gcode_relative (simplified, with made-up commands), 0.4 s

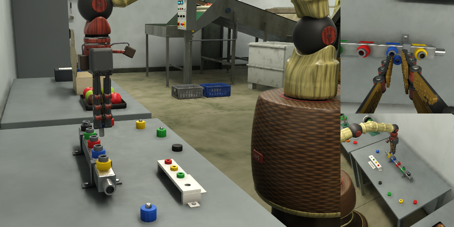R 697 108 985, -1 1 -100, -15 99 1, 17. Camera 788 1126 1242, -25 -94 -23, -97 26 0

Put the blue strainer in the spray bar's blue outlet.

G91 G1 X7.8 Y-7.0 Z0.6 A0.0 B0.1 C-0.4 S11.7
